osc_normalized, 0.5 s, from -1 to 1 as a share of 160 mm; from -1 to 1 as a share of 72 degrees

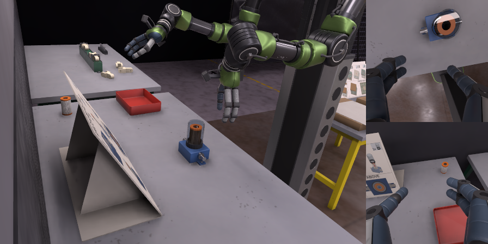R 647 -321 275, 80 -14 -59, -17 -99 0, 69, tips 0 -44 146, 12 43 147, -12 43 147. L 544 110 180, 0 0 -100, -43 -90 0, 74, tips 0 46 146, 12 -45 147, -12 -45 147. Base. Camera 1132 687 523, -54 -72 -43, -82 57 7

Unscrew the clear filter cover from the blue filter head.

[0.001, -0.004, -0.002, 0.000, 0.000, 0.000, -0.10, 0.000, 0.000, 0.000, 0.000, 0.000, 0.000, 0.000, 0.000, 0.000, 0.001, -0.004, 0.000, 0.000, 0.000, 0.000, -0.17, 0.000, 0.000, 0.000, 0.000, 0.000, 0.000, 0.000, 0.000, 0.000, 0.316, -0.763, 0.137]
